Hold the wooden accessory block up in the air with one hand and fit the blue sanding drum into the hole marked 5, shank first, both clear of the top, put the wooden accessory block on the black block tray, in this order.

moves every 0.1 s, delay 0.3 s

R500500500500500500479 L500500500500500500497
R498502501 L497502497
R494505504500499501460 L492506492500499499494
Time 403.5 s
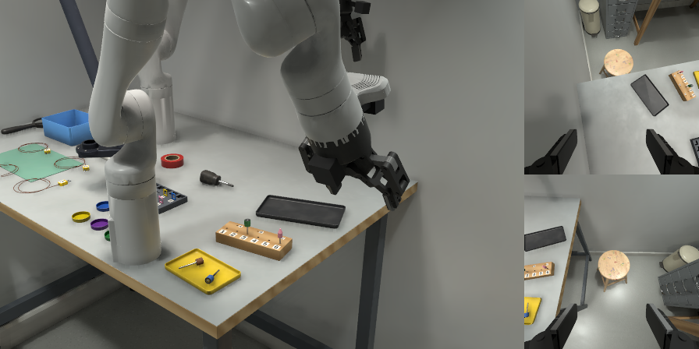C525 R538593425537585538576495436086e470491454 L551581583517594469421494439085e465490632

R487509507499498501474 L485512484499497497500
R481513510498497501500 L478517477498496496500
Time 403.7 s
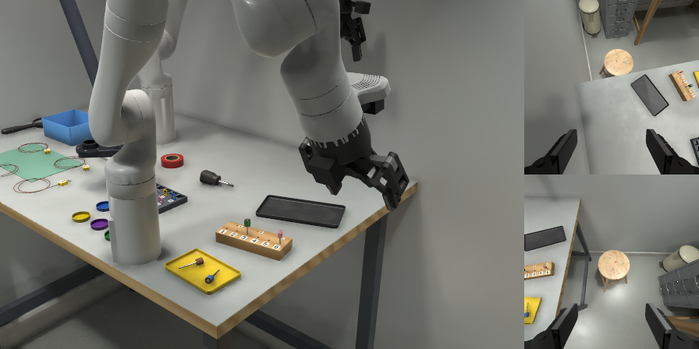C525 R538593425538585538576495436078e470491455 L551581583517593469421494439084e465490632

R483512509499498501500 L480515480499497497500
L490507491e495497506
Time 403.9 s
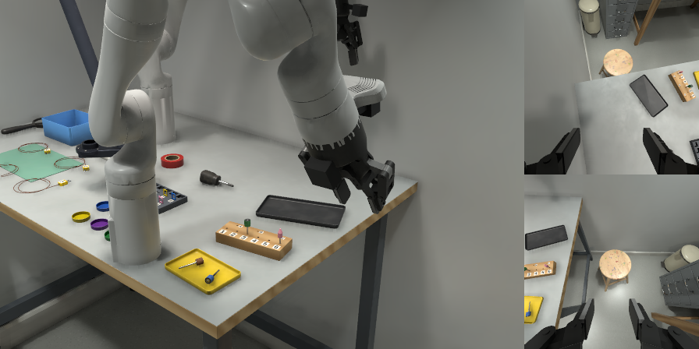C525 R536595427536585538577495437043e470491455 L549583581518593469422494438079e464490632

L499500500500499499500e503498513
R500500500 Le506499513
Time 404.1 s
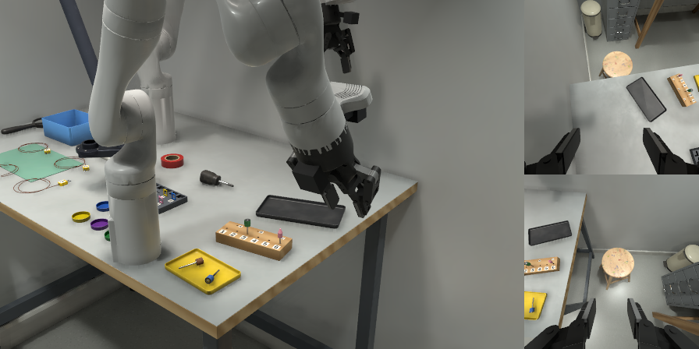C525 R532598429535586538579495438043e468490456 L544587575521592468423495436079e460489631

Le506500512
Le506500512
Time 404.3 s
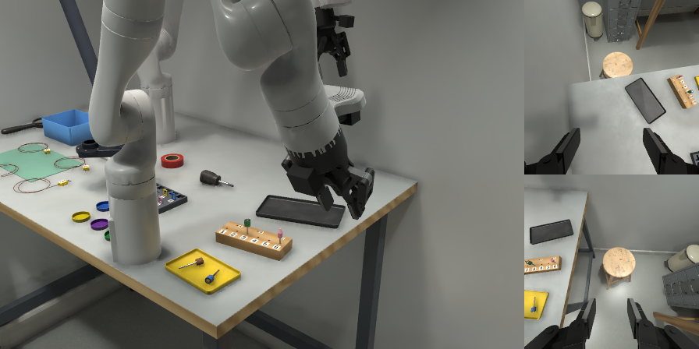C525 R531599429535586538579495438043e467489456 L543588575522592468424496435079e458488632

Le507501511
Le507501511
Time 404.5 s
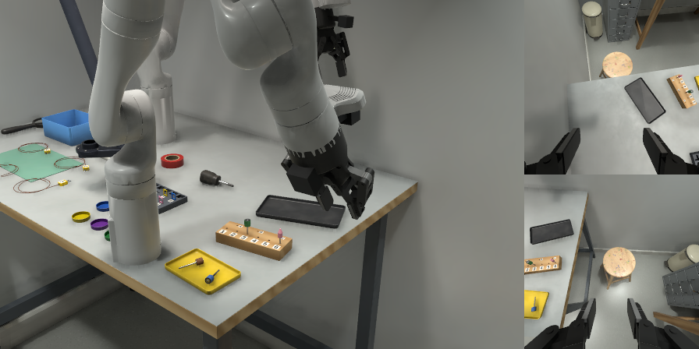C525 R531599429535586538579495438043e467489456 L543588574522592468424496435079e459488635

Le507501511
Le507501511
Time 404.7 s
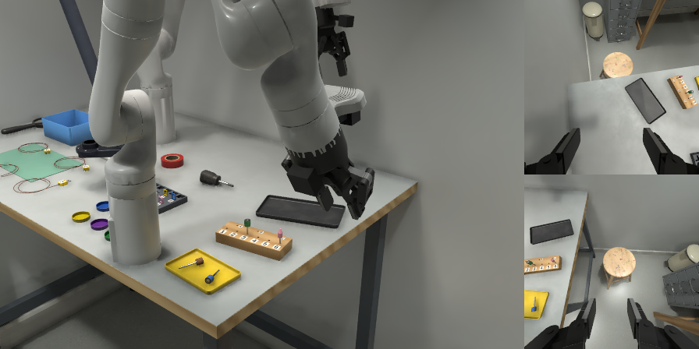C525 R531599429535586538579495438043e467489456 L543587574523592468424496435079e461488638

Le507502511
Le507502511
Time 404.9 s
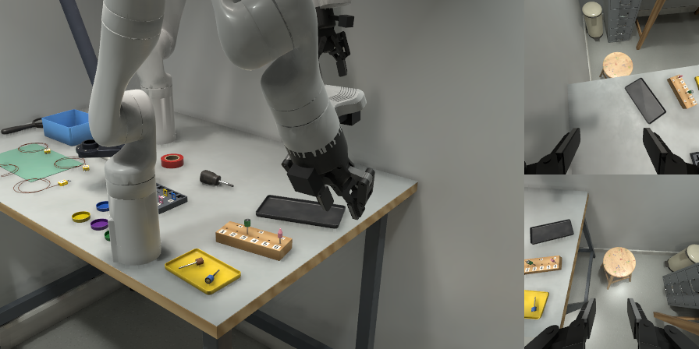C525 R531599429535586538579495438043e468489456 L543587574523592468424496435079e462488640

Le507502511
L500500500e508502512
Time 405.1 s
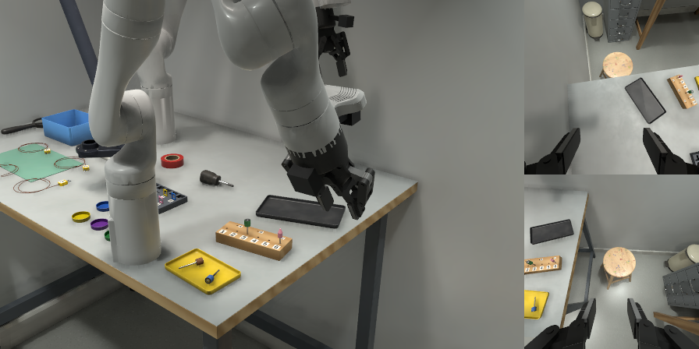C525 R531599429535586538579495438043e468489456 L543587574523592468424496435079e464488642

Le508503512
Le509503511
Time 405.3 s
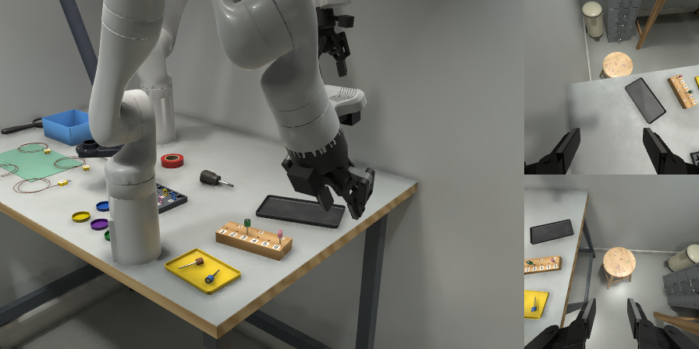C525 R531599429535586538579495438043e468489456 L543588574523592468424496435079e465489645

Le509504511
Le509504512
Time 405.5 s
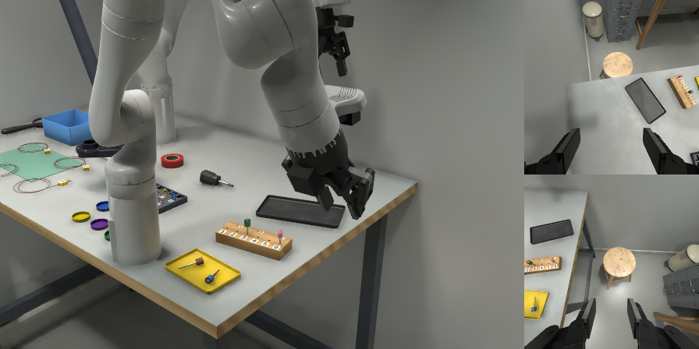C525 R531599429535586538579495438043e468489456 L543587574523592468424496435079e467489647

Le509504512
Le510505512
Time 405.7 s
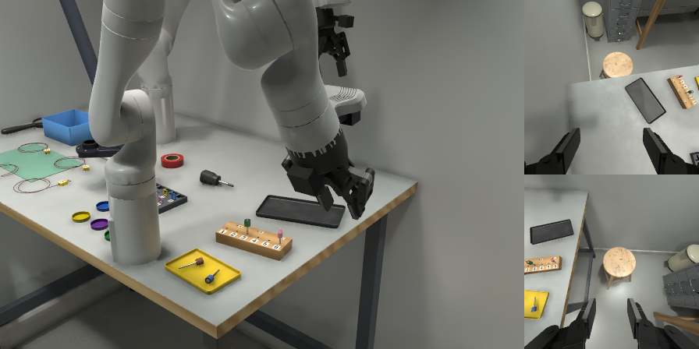C525 R531599429535586538579495438043e468489456 L543588574523592468424496435079e469490650

Le510505512
Le510506512
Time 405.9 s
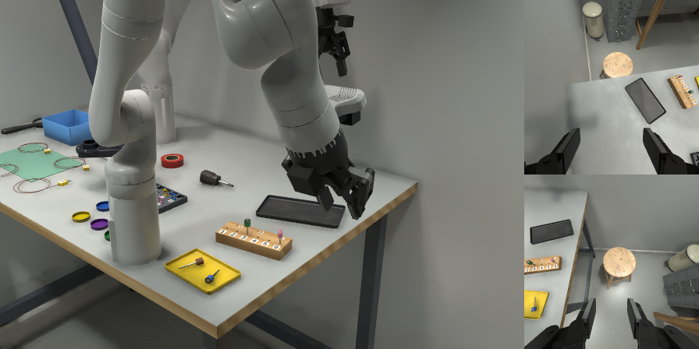C525 R531599429535586538579495438043e468489456 L543587574523592468424496435079e471491652

Le511507512
Le511507512
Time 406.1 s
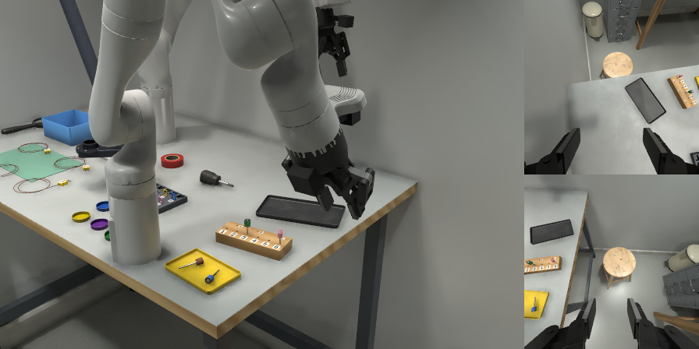C525 R531599429535586538579495438043e468489456 L543587575523592468424496435079e473492655

Le512508511
Le513509512
